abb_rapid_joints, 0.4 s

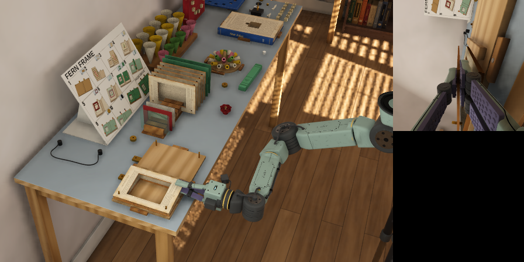R joints 10 64 -94 103 -26 -93 -11, 808 340 40, 100 1 0, 0 -16 -99, 3. Torso joints 603. Base. Camera 330 1406 1220, 29 -72 -63, -92 -38 1
MoveAbsJ [10.3,64.2,-94.1,102.9,-26.2,-92.7,-11.1], vmax, fine, tool0;
g_MoveTo 2.9;
Set_torso [603.3];
Set_base [0.0,0.0,0.0];

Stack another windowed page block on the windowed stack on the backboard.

MoveAbsJ [10.4,64.2,-94.1,103.0,-26.3,-92.8,-11.1], vmax, fine, tool0;
g_MoveTo 17.9;
Set_base [0.2,-0.2,0.0];
